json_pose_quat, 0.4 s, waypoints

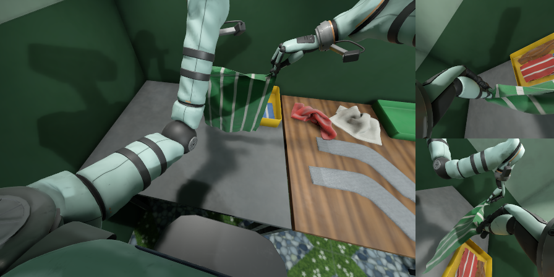R 586 -67 1122, -1 31 -95, -3 95 31, 0, tips 11 50 101, 18 39 104, 4 33 100. L 580 155 1122, 0 0 -100, -85 -52 0, 0, tips 11 -34 106, 17 -44 106, 2 -40 106. Base. Head 14 49. Camera 122 19 1383, 56 16 -81, 25 -97 -3
{"right": {"position": [0.586, -0.067, 1.122], "rotation": [0.003, 0.014, -0.988, -0.156], "gripper": 0.000, "thumb": [0.011, 0.050, 0.101], "index": [0.018, 0.039, 0.104], "middle": [0.004, 0.033, 0.100]}, "left": {"position": [0.580, 0.155, 1.122], "rotation": [0.001, 0.872, -0.490, 0.001], "gripper": 0.000, "thumb": [0.011, -0.034, 0.106], "index": [0.017, -0.044, 0.106], "middle": [0.002, -0.040, 0.106]}, "base": [0.000, 0.000, 0.000], "head": [0.250, 0.848]}

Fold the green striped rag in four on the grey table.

{"right": {"position": [0.586, -0.068, 1.122], "thumb": [0.018, 0.074, 0.084], "index": [0.015, 0.018, 0.092], "middle": [0.004, 0.030, 0.099]}, "left": {"position": [0.581, 0.154, 1.121], "thumb": [0.014, -0.057, 0.097], "index": [0.016, -0.028, 0.099], "middle": [0.004, -0.033, 0.102]}, "head": [0.248, 0.848]}
